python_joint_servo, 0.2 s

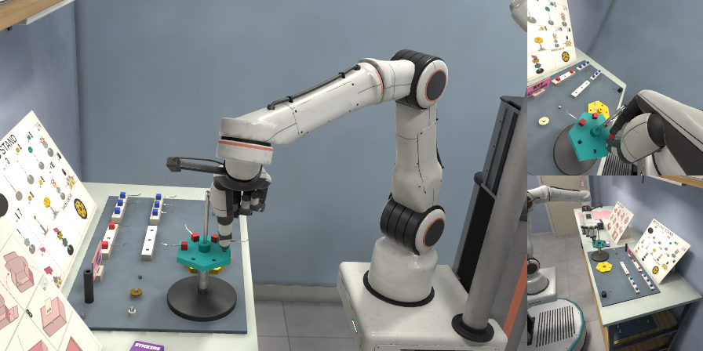R joints -34 10 95 -74 124 84, 495 143 166, 0 -4 -100, -4 -100 4, 0, tips 21 52 176, 23 81 178, 9 63 89, -15 60 80, -31 59 72. Torso joints 334. Base. Camera 543 1111 721, -11 -91 -40, -99 8 9
arm.servo_j([-0.598, 0.172, 1.649, -1.296, 2.165, 1.473])
arm.gripper.move(0.000)
arm.move_thumb(0.021, 0.052, 0.176)
arm.move_index(0.023, 0.081, 0.178)
arm.move_middle(0.009, 0.063, 0.089)
arm.move_ring(-0.015, 0.060, 0.080)
arm.move_little(-0.031, 0.059, 0.072)
torso.move(0.334)
base.move(0.000, 0.000, 0.000)

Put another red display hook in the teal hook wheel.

arm.servo_j([-0.598, 0.176, 1.662, -1.282, 2.147, 1.495])
arm.move_thumb(0.022, 0.061, 0.173)
arm.move_index(0.024, 0.072, 0.175)
arm.move_ring(-0.015, 0.060, 0.079)
arm.move_little(-0.030, 0.059, 0.073)
